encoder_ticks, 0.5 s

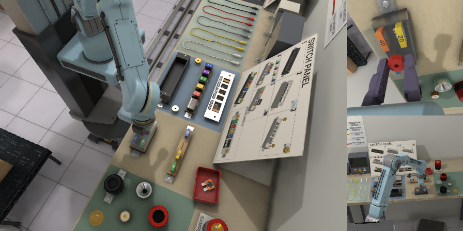R joints 32 32 -12 99 -7 58 30, 454 -337 71, 0 0 -100, 100 -5 0, 24. Torso joints 470. Camera 619 -590 715, -14 46 -88, 93 37 4
2414,2417,1914,3172,1964,2707,2388,24,470

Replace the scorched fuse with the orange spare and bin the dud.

2289,2452,1703,3164,2106,2745,2964,16,470
